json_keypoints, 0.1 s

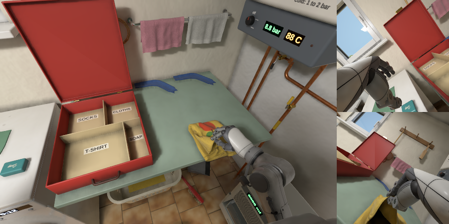R 453 -277 115, 63 23 -74, 70 25 67, 0, tips 17 39 134, 24 50 134, 8 51 135, -11 52 132. L 461 482 252, 42 6 -91, -90 -11 -42, 70, tips 12 -8 134, 25 -94 136, 7 -94 136, -11 -94 132. Base. Head -12 46. Camera 131 -14 648, 68 -14 -72, -20 -98 0
{"right": {"points": [377.0, -304.4, 203.8, 446.0, -279.2, 108.4, 459.9, -274.2, 121.9], "thumb": [16.6, 38.5, 133.6], "index": [24.4, 49.8, 134.2], "middle": [8.2, 51.3, 135.4], "ring": [-11.4, 51.7, 131.7]}, "left": {"points": [410.7, 475.6, 361.1, 420.4, 477.3, 233.4, 501.0, 487.5, 271.1], "thumb": [11.6, -7.8, 133.7], "index": [25.1, -93.5, 135.6], "middle": [6.6, -93.5, 135.5], "ring": [-11.5, -94.3, 131.7]}, "base": [0.0, 0.0, 0.000], "head": [-0.202, 0.801]}

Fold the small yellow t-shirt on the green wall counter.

{"right": {"points": [375.5, -299.7, 203.1, 444.4, -274.4, 107.7, 458.3, -269.4, 121.2], "thumb": [19.5, 64.7, 123.2], "index": [20.0, 35.7, 127.6], "middle": [6.0, 42.7, 130.4], "ring": [-11.4, 51.6, 131.7]}, "left": {"points": [410.9, 475.5, 361.2, 420.7, 477.2, 233.6, 501.0, 487.2, 271.1], "thumb": [11.5, -7.8, 133.6], "index": [25.1, -93.2, 135.6], "middle": [6.6, -93.6, 135.6], "ring": [-11.4, -93.9, 131.7]}}
